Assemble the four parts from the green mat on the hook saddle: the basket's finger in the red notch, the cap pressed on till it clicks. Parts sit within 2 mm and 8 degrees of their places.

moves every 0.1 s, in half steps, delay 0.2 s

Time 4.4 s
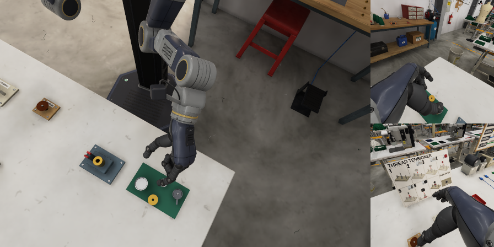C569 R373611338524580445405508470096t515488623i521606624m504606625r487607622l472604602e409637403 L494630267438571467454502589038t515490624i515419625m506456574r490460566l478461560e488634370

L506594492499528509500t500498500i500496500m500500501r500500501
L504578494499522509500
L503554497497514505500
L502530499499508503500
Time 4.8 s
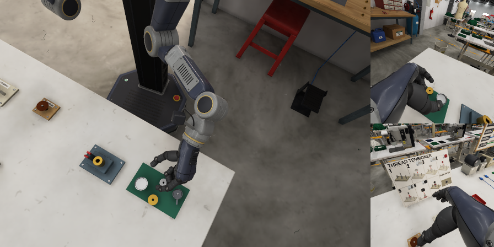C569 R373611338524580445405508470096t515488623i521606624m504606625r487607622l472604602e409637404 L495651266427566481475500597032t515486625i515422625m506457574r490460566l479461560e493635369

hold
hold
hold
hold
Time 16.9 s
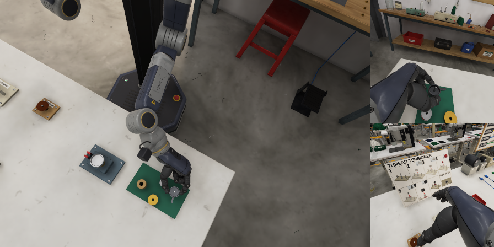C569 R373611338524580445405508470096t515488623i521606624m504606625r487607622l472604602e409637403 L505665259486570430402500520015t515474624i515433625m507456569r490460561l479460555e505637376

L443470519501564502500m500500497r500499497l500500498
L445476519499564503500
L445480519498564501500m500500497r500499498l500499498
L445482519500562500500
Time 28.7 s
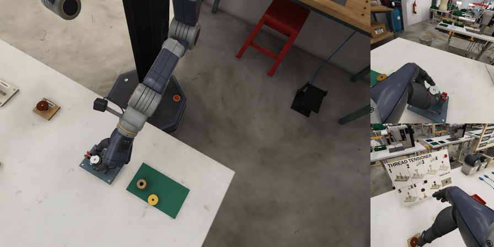C569 R373611338524580445405508470096t515488623i521606624m504606625r487607622l472604602e409637404 L449659278430571492489500599010t516471625i515436626m507456567r490459559l478460553e511637380

Lt500527502i499473501m499501504r500500502
Lt499534499i499465497m500502504l500500502
Lt500527497i501477497m500501504r500500502
Lt499518496i501485496m500499504r500500502l501502503
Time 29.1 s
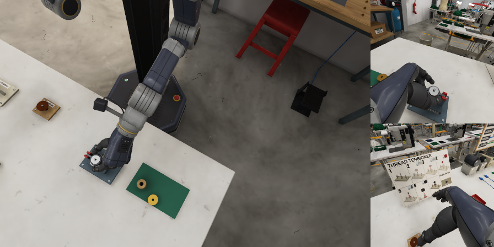C569 R373611338524580445405508470096t515488623i521606624m504606625r487607622l472604602e409637404 L450659278430571492489500599037t516488627i514415628m506457570r490459560l478460554e511637380

Li501493498r500500502l501502503
Lt500505499r500500502l501501503
Lr500500502
Lr500500502
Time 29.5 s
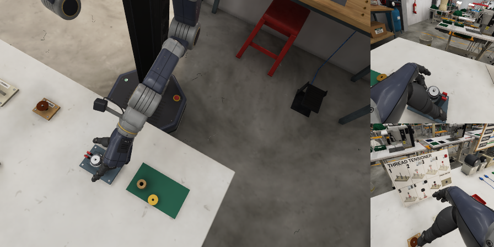C569 R373611338524580445405508470096t515488623i521606624m504606625r487607622l472604602e409637404 L449659278430571492489500599072t515512623i515394623m506456574r490459564l479461558e511637380

Ll500500501
Lr500501501
Lr500501501
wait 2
L501478502t500495501i500508502
L504462501t500487501i500517499
L524468490499500498500t500485501i500517496
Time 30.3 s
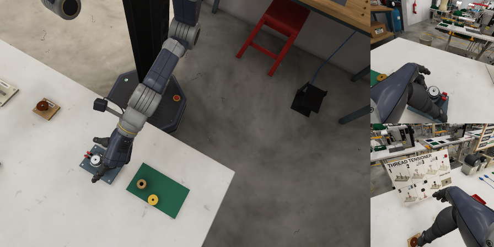C569 R373611338524580445405508470096t515488623i521606624m504606625r487607622l472604602e409637404 L449658278430571492489500599072t515512623i515394623m506456574r490460566l479461560e511637380

L547482478501500496500i500514490
L571496465500500494500i501513484
L586508456501502491500i501510488e445498468
L592518454502502489500t500501497i501503493e436496454
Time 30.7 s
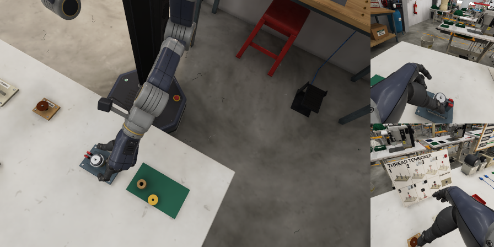C569 R373611338524580445405508470096t515488623i521606624m504606625r487607622l472604602e409637404 L457653274431572492489500599044t516496627i515416618m506456574r490460566l479461560e508637379

L590524455501500489500t500495493i500501499e443492445
L593528456500500487500t501489485
L591532456502500487500t500489484i500501500
L587536458502500487500t500493494i500502499
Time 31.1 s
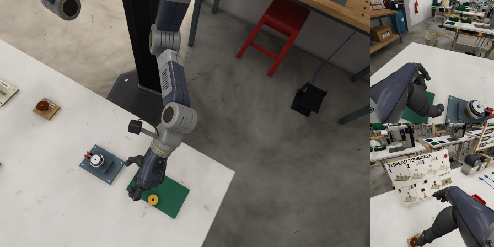C569 R373611338524580445405508470096t515488623i521606624m504606625r487607622l472604602e409637403 L477658263437578493489500599037t516492621i516423608m506456574r490460566l479461560e496636370

L581540460500500487500t499500504i501504499m500500498r500500498l500499499
L565536467t500499497i500500499m500500501r500500501l500499500
L547528478500498494500t499501498i500501500m500501500r500499500
L525514492t500501495i500498501m500500501r500500501l501500501
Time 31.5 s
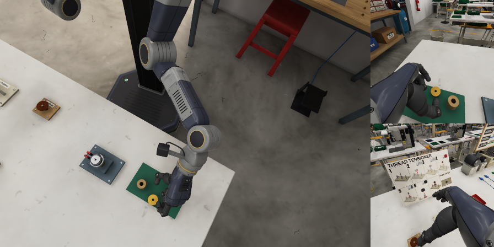C569 R373611338524580445405507470096t515488623i521606624m504606625r487607622l472604602e409637403 L496666254444583494490500599028t516484613i517426607m506456573r490460565l478461559e491632354

L506502500t499503501
Lt500499500i500502500m500500499r500500499l500500499
Lt501498498i500499500m500499500r500501500l500501500
L501500502t500499499i500501499m500500499r500500499
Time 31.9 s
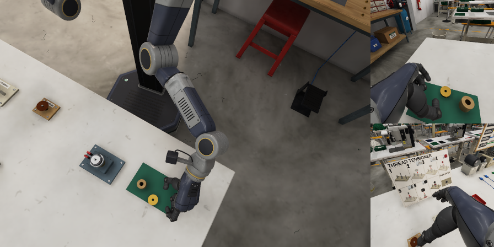C569 R373611338524580445405507470096t515488623i521606624m504606625r487607622l472604602e409637403 L501669252446584494489500599029t515485609i517425608m506457574r490460566l479461560e492631349

Lt500497499i500503499m500500498r500500499l500500499
L490502501t500498499i499500500m500500501r500499500l500499500
L470508500i500499500m500500501r500500501
L457518498l501500501
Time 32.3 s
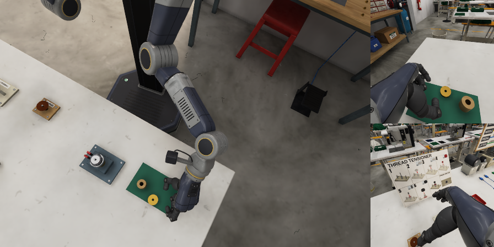C569 R373611338524580445405508470096t515488623i521606624m504606625r487607622l472604602e409637403 L501670252446584494489500599026t516482608i517427607m506456573r490460565l478461559e492631349

L453530497i500499500
L461538498
L481538500
L496528501
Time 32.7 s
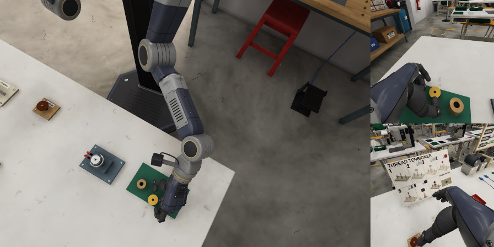C569 R373611338524580445405508470096t515488623i521606624m504606625r487607622l472604602e409637403 L491675251446584494489500599025t516481607i516425607m506456574r490460566l479461560e491631352

hold
hold
L501498502
hold
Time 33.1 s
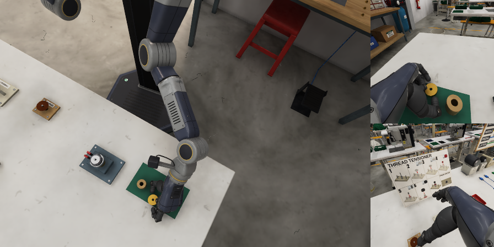C569 R373611338524580445405507470096t515488623i521606624m504606625r487607622l472604602e409637403 L490680251446584494489500599025t516481607i516425607m506456574r490460566l479461560e491632352

Lt501495499i500505500
hold
Lt501496500
Li500505500
hold
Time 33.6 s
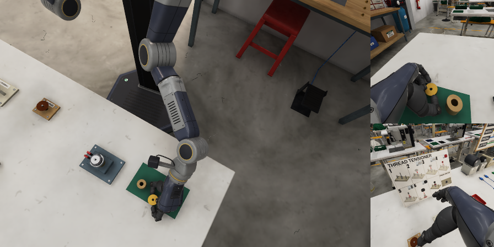C569 R373611338524580445405508470096t515488623i521606624m504606625r487607622l472604602e409637403 L490680251446584494489500599019t517477606i517429607m506456574r490460566l479461560e491632352

Lt500498500i500505500
Lt500501500i500501500
Lt500498499i501502499m500500499r500500499l500500499
Lt500496498i501504498m500500497r500500497l500500497
hold
L499488503t500495498i500506498m500500497r500500497l501500497
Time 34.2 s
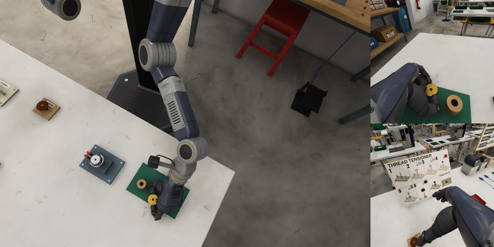C569 R373611338524580445405508470096t515488623i521606624m504606625r487607622l472604602e409637403 L490680251446584494489500599016t517476606i518433607m506456574r490460566l479461559e491632352

L497466503t500496499i500505499m500500497r500500497l501499497
L488440508m500500497r500500497e489500510
L475420519t500497499m500500497r500500497l500500498e486502520
L456416532i501506498m500500497r500500497l500500498
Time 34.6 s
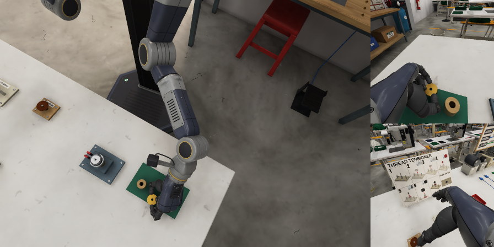C569 R373611338524580445405508470096t515488623i521606624m504606625r487607622l472604602e409637403 L489673251446584494489500599015t517475607i517433608m506456569r490460561l479460555e490632354

L438426542t500495498i501507497m500500497l500500498
L426440548t500494498m500500497r500499498l500499498
L419454553t500493497i501508496m500500497
L413468555t500492497i501509496m500499498r500499499l500499499
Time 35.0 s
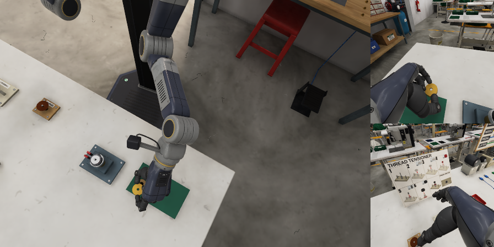C569 R373611338524580445405508470096t515488623i521606624m504606625r487607622l472604602e409637403 L478658258446584493489500599015t517475607i517433608m506456566r490460558l479460553e489633360

L412480557t500491496i502510495r499499499l500499499
L416494556m500499499
L421506552r499499499
L440516540r500499499
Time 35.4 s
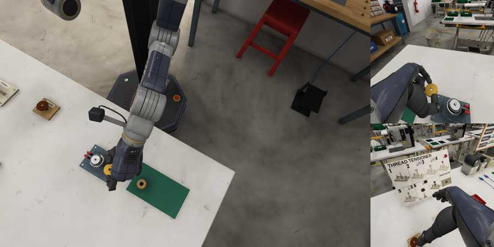C569 R373611338524580445405508470096t515488623i521606624m504606625r487607622l472604602e409637403 L459652271446584494489500599016t517475607i517433608m506455563r490459557l478459552e495636372

L467526522t500492497i501509497
L488524508t500493497i501508497r500498499
Lt500497498i501505498
Lr500499500
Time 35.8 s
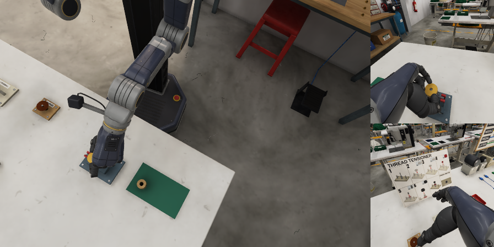C569 R373611338524580445405508470096t515488623i521606624m504606625r487607622l472604602e409637403 L448656278446584494489500599016t517475607i517433608m506455563r490458556l478458551e502637377

Lm500500501
hold
L501500502499500498500
L498502501501500496500
L498506501502500493500
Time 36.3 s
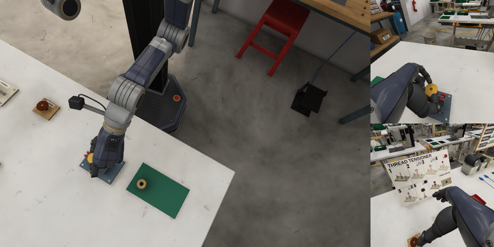C569 R373611338524580445405508470096t515488623i521606624m504606625r487607622l472604602e409637403 L448657278446584494489500599016t518475607i518433608m506455563r490457556l478458551e502637377

L501508502
L501508502
L501508502
L501508502
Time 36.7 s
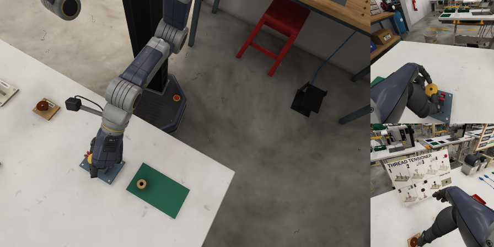C569 R373611338524580445405508470096t515488623i521606624m504606625r487607622l472604602e409637403 L447658278449586495489500599016t518475607i518433608m506455564r490457556l478458551e501637376

L501510502
L501510502
L501510502
L501510502t499496498
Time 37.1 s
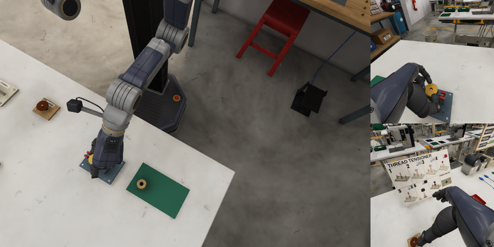C569 R373611338524580445405508470096t515488623i521606624m504606625r487607622l472604602e409637403 L447661278449586495489500599016t518475607i518433608m506455564r490457556l478458551e502637377

L501514502t499495498i500507498
L501518502t499494498i501508497m500500499
L503520501t499493498i501509497
L503518501t499492498
